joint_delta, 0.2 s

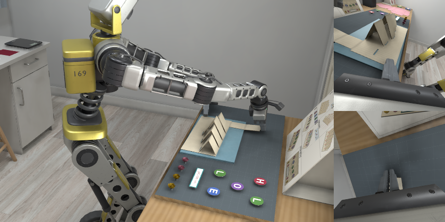R joints 75 13 -84 36 -100 57 -125, 673 -145 42, 35 15 -92, -48 -82 -32, 4. L joints 53 21 -62 51 -59 80 -99, 477 29 40, -31 -85 -44, -94 35 -1, 0. Torso joints 390. Base. Camera -120 -1441 817, 24 86 -44, 97 -26 3

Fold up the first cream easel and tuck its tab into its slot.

R518523495559495524538503 L496499490496485492502500 T499 B500500500
